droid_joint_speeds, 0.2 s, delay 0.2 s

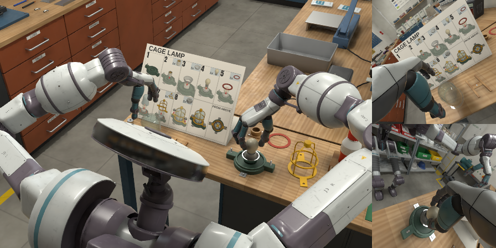R joints 151 33 -118 90 -30 72 96, 707 -57 98, 0 0 -100, -55 84 0, 39, tips 22 30 153, 34 89 155, 9 90 154. L joints 110 74 -53 121 71 -84 44, 677 357 146, 1 0 -100, -100 1 -1, 103, tips 21 4 154, 34 -119 155, 9 -119 154. Torso joints 299. Base. Camera -391 -361 1021, 71 36 -60, 45 -89 -1

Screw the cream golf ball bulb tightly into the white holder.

[-0.11, -0.41, 0.13, -0.33, -0.32, 1.11, -1.47, 0.60, -0.003, -0.007, 0.000, 0.000, 0.000, 0.000, 0.000, -0.005, 0.000, 0.02, 0.00, 0.01, 0.01, 0.01, -0.02, 0.01, 0.14, 0.000, 0.000, 0.000, 0.000, 0.000, 0.000, 0.000, 0.000, 0.000, -0.006, 0.000, 0.000, 0.00]
